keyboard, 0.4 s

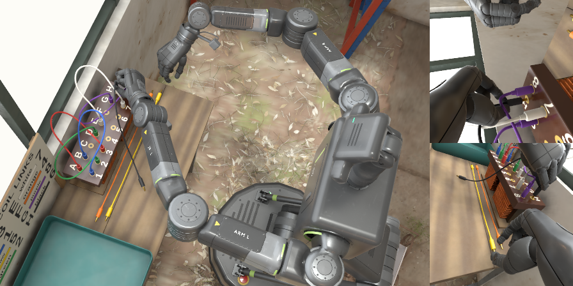R 14 1413 734, 1 97 -25, -79 -14 -60, 7, tips 15 31 124, 15 63 125, 6 44 74, -10 40 66, -21 39 59. L -153 1335 659, -75 60 26, -29 6 -96, 0, tips 15 -39 124, 16 -56 125, 6 -45 64, -10 -43 57, -22 -41 52. Base. Camera 1509, 10 94 34, 99 -10 0

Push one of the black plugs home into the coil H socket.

L> a2 f9 s1 k3 thumb 0 -6 -3 index 1 5 -3 middle 0 0 -1 ring 0 -1 -1 little 0 -1 -1
